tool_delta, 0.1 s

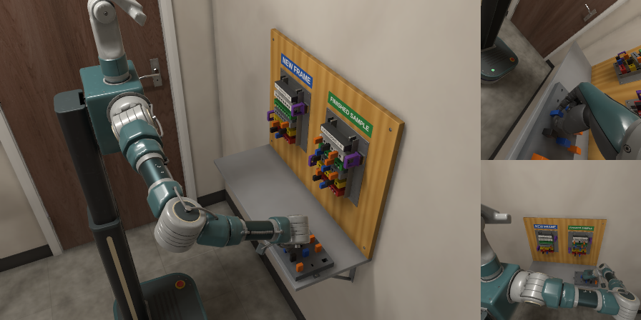R 108 1027 875, 23 97 10, -40 0 92, 2, tips 15 34 124, 16 59 126, 6 43 75, -10 40 66, -21 39 59. Base. Camera 1974, -2 62 79, 100 3 0

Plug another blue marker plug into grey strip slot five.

R500500500500500500498t500501499i500497499m500500499r500500500l500500500 B500500500
